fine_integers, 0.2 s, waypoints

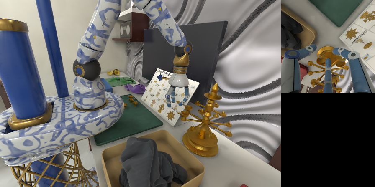R 428 -185 979, 0 -2 -100, 99 13 0, 44, tips 0 -43 147, 20 11 147, -20 12 147. Base. Camera -2 -592 1255, 45 80 -39, 88 -48 4
42777,-18549,97934,20609,23531,-192,4352,0,-4337,14690,1962,1139,14650,-1993,1193,14710,0,0,0

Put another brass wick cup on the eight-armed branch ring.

39570,-7699,94934,19879,24373,-280,4481,0,-4402,14672,2040,1192,14654,-2018,1239,14712,35,4,0
